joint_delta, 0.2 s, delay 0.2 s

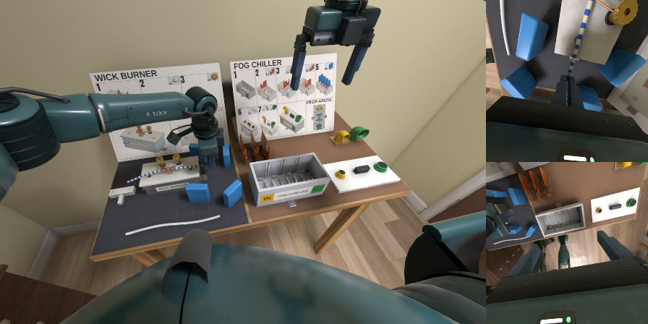R joints 124 49 -105 93 -67 100 -137, 458 -262 345, -1 0 -100, 0 -100 0, 110. L joints 90 6 -107 68 -83 74 -28, 515 -4 83, 0 0 -100, 100 0 0, 4. Torso joints 402. Base. Camera 106 -17 526, 66 -14 -74, -21 -98 0

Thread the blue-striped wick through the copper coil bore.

L500500500500500500500520
